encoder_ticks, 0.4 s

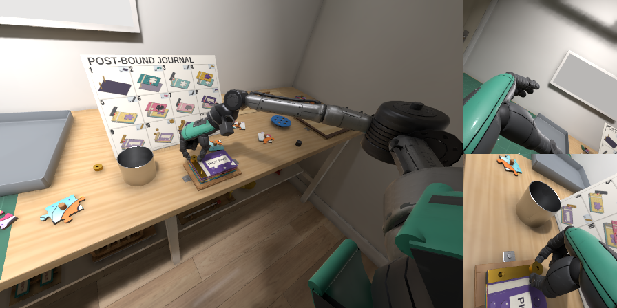R joints 108 69 -102 100 107 -48 -29, 553 -250 56, -2 0 -100, 61 79 -1, 8, tips 14 31 124, 16 62 125, 7 45 69, -10 42 62, -21 40 56. L joints -10 12 70 140 104 -57 26, 364 393 286, 69 -71 -14, -69 -60 -41, 96, tips 15 12 123, 21 -106 124, 4 -106 125, -13 -107 122, -28 -104 102. Torso joints 152. Base. Head -37 29. Camera 181 -54 439, 56 -52 -64, -58 -80 15
3273,2834,890,3189,3268,1497,1723,8,14,31,124,16,62,125,7,45,69,-10,42,62,-21,40,56,1934,2185,2846,3645,3230,1404,2342,96,15,12,123,21,-106,124,4,-106,125,-13,-107,122,-28,-104,102,152,0,0,2048,1631,2379

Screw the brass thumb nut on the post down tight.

3273,2835,890,3189,3268,1497,1724,14,14,27,124,17,67,125,7,45,68,-10,42,62,-21,40,55,1934,2185,2845,3645,3230,1404,2342,96,15,12,123,21,-106,124,4,-106,125,-13,-107,122,-28,-104,102,152,0,0,2048,1631,2379
